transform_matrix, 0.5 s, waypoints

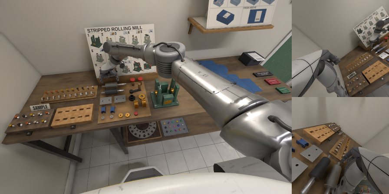R 724 144 68, 0 2 -100, -2 100 2, 59, tips 10 0 133, 16 103 136, 7 47 80, -11 43 71. L 435 517 445, 0 0 -100, -100 0 0, 104, tips 9 10 133, 25 -112 135, 6 -113 135, -11 -113 131. Base. Head -9 51. Camera 130 -8 602, 61 -10 -78, -16 -99 0
right matrix: -1.000 -0.017 -0.005 0.724 -0.017 1.000 0.019 0.144 0.004 0.020 -1.000 0.068; gripper: 0.059; thumb: 0.010 0.000 0.133; index: 0.016 0.103 0.136; middle: 0.007 0.047 0.080; ring: -0.011 0.043 0.071
left matrix: 0.000 -1.000 -0.002 0.435 -1.000 0.000 -0.002 0.517 0.002 0.002 -1.000 0.445; gripper: 0.104; thumb: 0.009 0.010 0.133; index: 0.025 -0.112 0.135; middle: 0.006 -0.113 0.135; ring: -0.011 -0.113 0.131
base: 0.000 0.000 0.000
head: -0.158 0.897

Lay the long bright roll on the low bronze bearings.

right matrix: -1.000 -0.017 -0.004 0.725 -0.017 1.000 0.019 0.144 0.004 0.020 -1.000 0.043; thumb: 0.010 0.000 0.134; middle: 0.007 0.047 0.081; ring: -0.011 0.043 0.072
